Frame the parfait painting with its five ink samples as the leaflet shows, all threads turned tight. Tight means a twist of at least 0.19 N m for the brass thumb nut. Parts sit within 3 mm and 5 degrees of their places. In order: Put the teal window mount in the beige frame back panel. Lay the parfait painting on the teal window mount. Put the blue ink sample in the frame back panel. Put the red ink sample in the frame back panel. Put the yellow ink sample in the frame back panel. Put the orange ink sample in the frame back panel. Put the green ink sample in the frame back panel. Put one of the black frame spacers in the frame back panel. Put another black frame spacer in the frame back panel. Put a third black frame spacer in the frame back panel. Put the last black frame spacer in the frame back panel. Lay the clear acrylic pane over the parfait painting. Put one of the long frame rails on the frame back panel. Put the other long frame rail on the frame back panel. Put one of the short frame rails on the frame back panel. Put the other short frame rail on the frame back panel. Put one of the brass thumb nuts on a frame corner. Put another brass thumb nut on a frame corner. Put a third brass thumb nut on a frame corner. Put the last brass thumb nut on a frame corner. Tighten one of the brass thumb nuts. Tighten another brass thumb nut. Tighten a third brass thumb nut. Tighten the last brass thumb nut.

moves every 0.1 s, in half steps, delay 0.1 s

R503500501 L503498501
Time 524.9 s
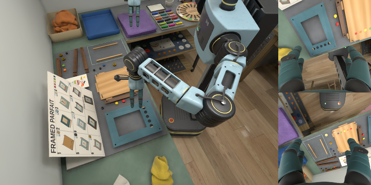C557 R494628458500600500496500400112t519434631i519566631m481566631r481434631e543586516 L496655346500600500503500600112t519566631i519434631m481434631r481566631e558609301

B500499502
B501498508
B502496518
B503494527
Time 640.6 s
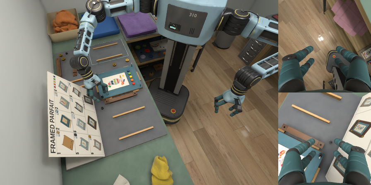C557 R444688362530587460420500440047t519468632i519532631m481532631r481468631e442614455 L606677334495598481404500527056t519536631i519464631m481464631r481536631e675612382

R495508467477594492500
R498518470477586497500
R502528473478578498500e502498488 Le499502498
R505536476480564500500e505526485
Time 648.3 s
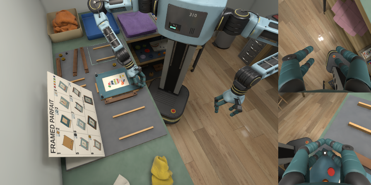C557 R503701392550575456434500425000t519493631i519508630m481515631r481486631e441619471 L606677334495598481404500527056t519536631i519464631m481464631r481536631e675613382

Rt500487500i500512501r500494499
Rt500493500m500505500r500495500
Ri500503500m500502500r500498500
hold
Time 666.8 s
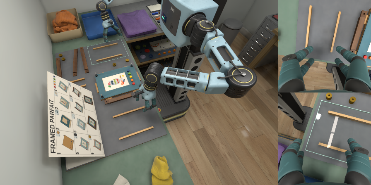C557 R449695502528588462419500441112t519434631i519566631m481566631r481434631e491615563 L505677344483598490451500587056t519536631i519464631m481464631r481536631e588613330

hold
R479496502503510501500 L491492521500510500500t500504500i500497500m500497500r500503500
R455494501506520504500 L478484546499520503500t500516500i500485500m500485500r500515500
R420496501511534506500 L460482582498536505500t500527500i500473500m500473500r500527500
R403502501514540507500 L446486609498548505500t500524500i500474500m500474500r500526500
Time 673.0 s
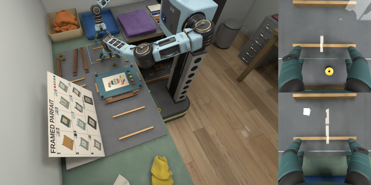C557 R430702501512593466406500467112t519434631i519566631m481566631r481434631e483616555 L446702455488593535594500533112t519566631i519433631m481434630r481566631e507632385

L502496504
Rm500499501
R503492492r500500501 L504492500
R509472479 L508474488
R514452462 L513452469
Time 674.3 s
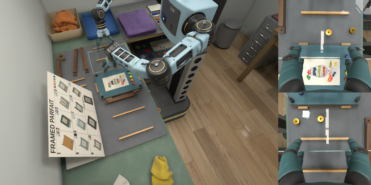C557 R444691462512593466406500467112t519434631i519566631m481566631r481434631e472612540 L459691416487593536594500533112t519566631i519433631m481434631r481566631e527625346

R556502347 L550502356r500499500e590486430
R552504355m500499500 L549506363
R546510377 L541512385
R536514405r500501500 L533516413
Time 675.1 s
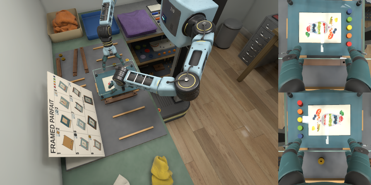C557 R456693428512593466406501467112t519434631i519566631m481566631r481434631e465614516 L472694382488593535594500533112t519566631i519433631m481434631r481566631e546623334

R504498498497500499500
hold
hold
hold
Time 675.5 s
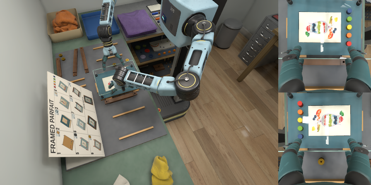C557 R456693428513593465406501467112t519434631i519566631m481566631r481434631e465614516 L472694382488593535594499533112t519566631i519433631m481434631r481566631e546623334

R504498498 Lm500502500
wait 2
R504502498498500501500 L500502506
R502508499 L499508507501502502500m500501501
R503514501 L499514509
R502518499 L499518507
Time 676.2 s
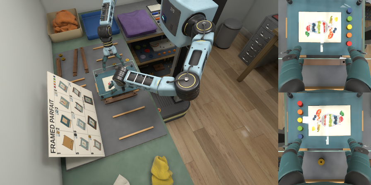C557 R456694428512593465406500467112t519434631i519566631m481566631r481434631e465615516 L471695382488593535595500533112t519566631i519433631m481434631r481566631e546623334

R504514498m500500501r500501501 L500514506
Lm500502501
hold
hold
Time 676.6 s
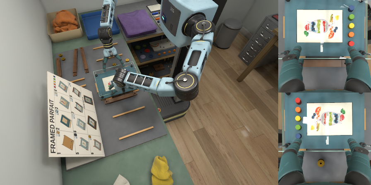C557 R456697428512593465406500467112t519434631i519566631m481567631r481434631e465616516 L471697382488593535595500533112t519566631i519433631m481434631r481566631e546624334

R504508498m500499500 L500506506
R504516498r500501500 L500516506r500499500
R503524497 L500524506
R503524497m500499500 L500524506
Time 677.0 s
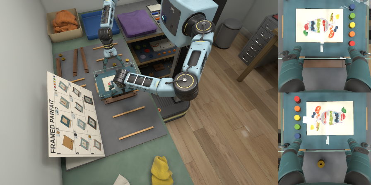C557 R456699428512593465405500467112t519434631i519566631m481566631r481434631e465617516 L471699382488593535595500532112t519566631i519433631m481434631r481566631e545625335

R503518497 L500518506
R504512498 L500510506
L501504508
hold
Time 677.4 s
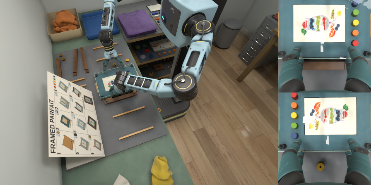C557 R456702428512593465405500467112t519434631i519566631m481566631r481434631e465619515 L471702382488593535595500532112t519566631i519433631m481434631r481566631e545626335

Rm500498501
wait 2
R501498502498500501500 L503498501
R500498506 L505498496
R496498512 L506498489
R496498517m500499500 L507498486
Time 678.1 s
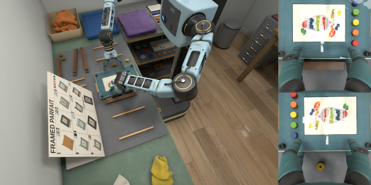C557 R456702428512593464405500467112t519434631i519566631m481565631r481434631e465619516 L472702382488593535595500532112t519566631i519433631m481435631r481566631e546626335

R495498515m500500499r500499500 L506498489m500499500r500501500
R499498509m500501499r500499500 L504500494
hold
Rm500501500
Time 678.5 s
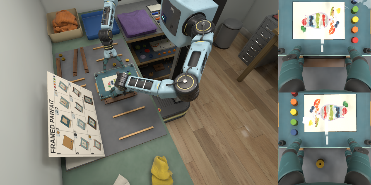C557 R455702430512593464405500467112t519434631i519566631m481565631r481434631e465619518 L472702380488593536595500532112t519566631i519433631m481434632r481566631e547626334

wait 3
R502500504
R500500504
hold
hold
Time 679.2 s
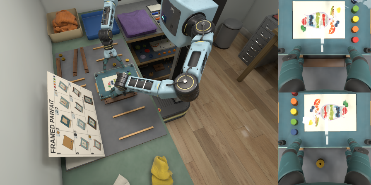C557 R455702431512593464406500467112t519434631i519566631m481566631r481434631e465619518 L472702380488593536595500532112t519566631i519433631m481434631r481567631e547626334

hold
R503482501t500506500i500494500m500494500r500506500 L503482501
R503468501t500512500i500488500m500488500r500512500 L503466501
R503454501t500511500i500488500m500488500e499472507 L503454501
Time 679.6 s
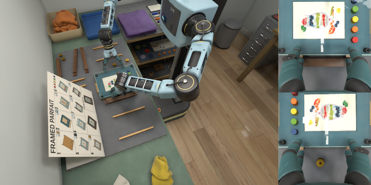C557 R455701431512593464405500467110t519437631i519563631m481563631r481436632e465619518 L472701380488593535595500532112t519566631i519433631m481434631r481567631e547626334

R500454506500504500500t500511500i500489500m500489500r500510500 L503450501500498500500e504478494
R501460528503516501500t500511500i500489500m500489500r500510500 L505442496500492500500
R500468556504536500500t500511500i500489500m500489500r500511500 L514432488497480499500
R499480598507560501500t500511500i500489500m500489500r500510500 L533432469495454498500
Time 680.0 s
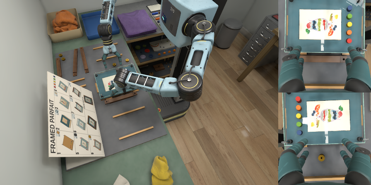C557 R455693434509593465403500475078t519454632i519548631m481548631r481451632e466612523 L473691379486593535593500536112t519566631i519433631m481434631r481567631e550621332

R497484627509582501500t500504500i500490500m500490500r500510500 L552438453494428496500
R496490647510594498500t500504500i500496500m500496500r500503500 L565454438493410494500
R496494653510600498500t500503500i500496500m500496500r500504500 L570472434493402494500
R495498656511602495500t500500499i500500499m500500499r500499500 L569488430494400492500
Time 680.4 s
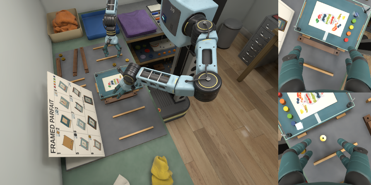C557 R453691457492595469403500526064t519460631i519540631m481540631r481458632e474608543 L482682369475594522567500575112t519566631i519433631m481434631r481567631e566616328

R493500655511602495500t500505499i500491499m500491499r500508499 L567496431496400491500
R492502653510602494500t500501500i500499500m500499500r500503500 L565500432497400488500
R491502651508600492500t500506500i500492500m500492500r500507500 L564502435497404488500
R492506648507598491500t500499500i500502500m500502500r500500499 L554508443498416490500
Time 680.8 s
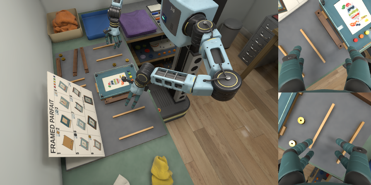C557 R451691483480596482435501576056t519463631i519536631m481536631r481463631e488611560 L494682357473596504514500599112t519566631i519433631m481434631r481567631e579614328

R492508642507592491500i500502500r500499500 L544510456499434492500
R493514620508578492500 L528508473498460496500
R495518591506560493500r500499500 L514504486499480498500
R497514555505536496500
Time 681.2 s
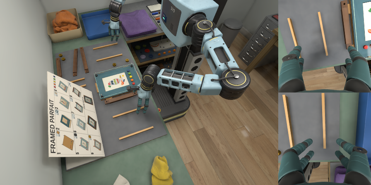C557 R450693504479598495477501597059t519462631i519537631m481537631r481462631e500613568 L499683351476597496484500599112t519566631i519433631m481434631r481567631e584614329

hold
hold
hold
hold
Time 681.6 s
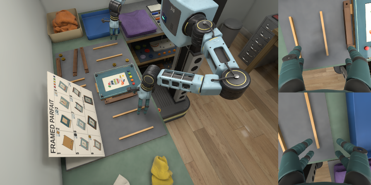C557 R449694508480598497485500599059t519462631i519538631m481537631r481462631e501614569 L499683351476597496483500599112t519566631i519433631m481434631r481567631e583614329

hold
B500500506
B499499516
B499498529
B498497540
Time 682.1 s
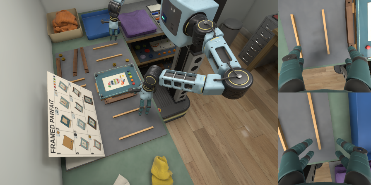C557 R448694505480598497482500598059t519462631i519538631m481537631r481462631e499614568 L502683349476597495480500598112t519566631i519433631m481434631r481567631e586614329

B498496551
B497496561
B498495569
B497495575
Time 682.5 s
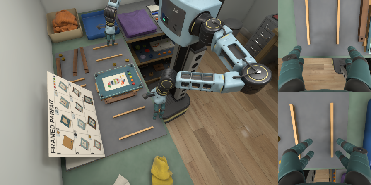C557 R442694485481598493465500593059t519462631i519538631m481537631r481462631e480614555 L523683341477597491463500593112t519566631i519433631m481434631r481567631e610614337

B497495579
B497495582
B497494583
B497494583
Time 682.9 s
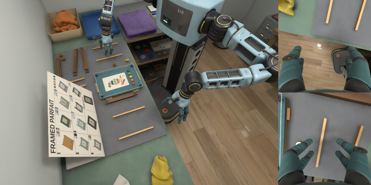C557 R440694457483598489444499583059t519462631i519538631m481537631r481462631e460614534 L551683336480597486443500582112t519566631i519433631m481434631r481567631e637614352

B497494580
B497495575
B497495568
B497496560
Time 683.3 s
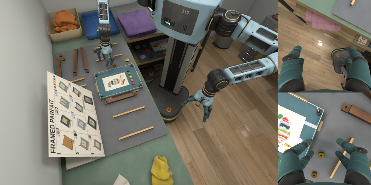C557 R443694432486598486428499569059t519462631i519538631m481537631r481462631e447614512 L578683338483597482427500568112t519566631i519433631m481434631r481567631e658614372

B498497550
R501500502 B499498540
B499498528
B499499516
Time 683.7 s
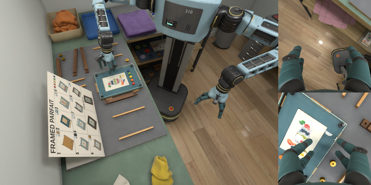C557 R447694418487598484420499560059t519462631i519538631m481537631r481462631e441614498 L593683341486597480419500559112t519566631i519433631m481434631r481567631e669614384

L499498503
hold
hold
hold
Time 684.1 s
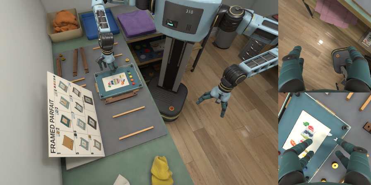C557 R448694417488598484419499559059t519462631i519538631m481537631r481462631e441614497 L594683342486597480418500558112t519566631i519433631m481434631r481567631e669614385

hold
R476492514502484499500 Lt500495500i500505500m500505500r500495500
R448488526505468496500 Lt500488500i500512500m500512500r500487500
R408486545510444494500 Lt500488500r500488500
R380490556515428494500 Lt500488500i500510499m500510499r500489500
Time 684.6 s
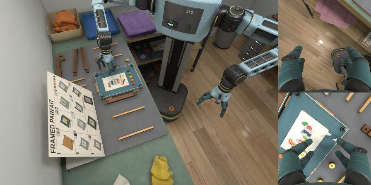C557 R443693419491598484413500550059t519462631i519538631m481537631r481462631e443614501 L594683342486597480418500558102t519558631i519440632m481441632r481559632e669614385

R362496564517416495500 Lt500488500i500510499m500510499r500489500
R358502565518412497500 Lt500488500i500510500m500510500r500489500
R363512566519414499500 Lt500488500i500511500m500511500r500489500
R373522559518420501500 Lt500495500i500512500m500512500r500489500
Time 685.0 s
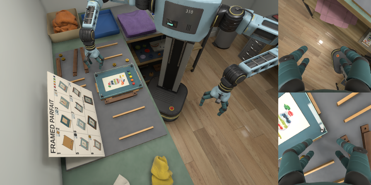C557 R420693430500600492400500504059t519462631i519538631m481537631r481462631e443614503 L594683342486597480418500558076t519544631i519452631m481452631r481547631e669614385

R403538547514438503500 Lt500495500i500511500m500510500r500491500
R435544531509458505500 Lt500496500i500504500m500504500r500496500
R466536518504478505500 Lt500499500r500500499
Lt500494499i500508499m500508499r500492499
